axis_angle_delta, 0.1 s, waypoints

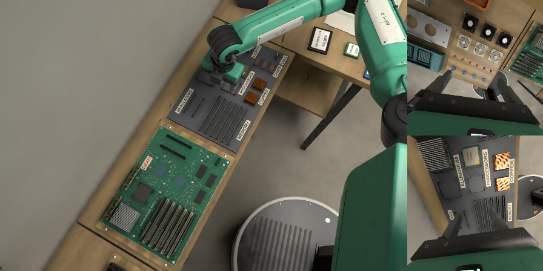R 487 -398 79, 0 0 -100, -97 22 0, 66. L 511 332 224, 0 0 -100, 0 -100 0, 110. Base. Camera 399 97 981, 10 -33 -94, -96 -27 0

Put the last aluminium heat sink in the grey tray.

right position: 1.7 5.0 0.0; rotation: 0.11 -0.98 0.14 0.5
left position: 0.0 0.0 0.0; rotation: -0.58 -0.81 0.04 0.1
base: 0.0 0.0 0.0
